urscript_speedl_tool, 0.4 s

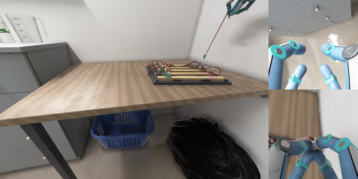R 507 -112 628, 11 67 73, 88 28 -39, 4, tips 0 -11 121, 15 0 122, 0 6 118, -4 0 117. L -539 -9 167, -36 83 44, 81 4 59, 35, tips 0 25 123, 24 0 123, 0 -24 123, -23 0 123. Base. Head -14 29. Camera 204, 0 48 88, 100 0 0

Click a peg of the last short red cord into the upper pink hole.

speedl(in_tool([-0.126, 0.104, 0.085, -0.21, 0.00, 0.48]), a=5) # right
rq_move(255) # right
set_thumb([0.000, 0.000, 0.000]) # right
set_index([0.000, 0.000, 0.000]) # right
set_middle([0.000, 0.000, 0.000]) # right
set_ring([0.000, 0.000, 0.000]) # right
speedl(in_tool([0.000, 0.000, 0.000, 0.00, 0.00, 0.00]), a=5) # left
rq_move(184) # left
set_thumb([0.000, 0.000, 0.000]) # left
set_index([0.000, 0.000, 0.000]) # left
set_middle([0.000, 0.000, 0.000]) # left
set_ring([0.000, 0.000, 0.000]) # left
set_base([0.000, 0.000, 0.000])
set_head([0.00, 0.00])
